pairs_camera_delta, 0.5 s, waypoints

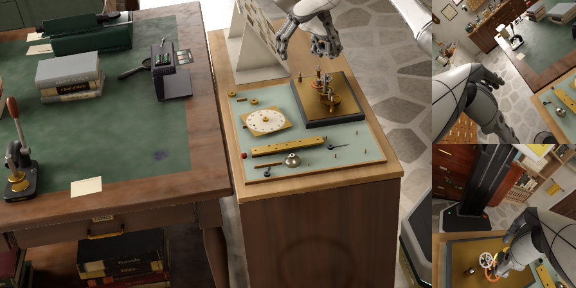R 340 -269 1990, 16 79 59, 81 24 -54, 9, tips 17 33 122, 18 69 124, 7 47 79, -11 44 71. L 214 -225 1476, 13 79 60, 99 -15 -1, 104, tips 9 10 133, 25 -112 135, 6 -113 135, -11 -113 131. Base. Camera 1172, -13 -79 -60

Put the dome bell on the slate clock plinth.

R: position x=-1 y=-2 z=-3 rotation rx=+0.0 ry=+0.1 rz=-0.1 grip=+1 thumb thumb_x=+0 thumb_y=+0 thumb_z=+0 index index_x=+0 index_y=+0 index_z=+0 middle middle_x=+0 middle_y=+0 middle_z=+0 ring ring_x=+0 ring_y=+0 ring_z=+0 | L: position x=+0 y=+0 z=+0
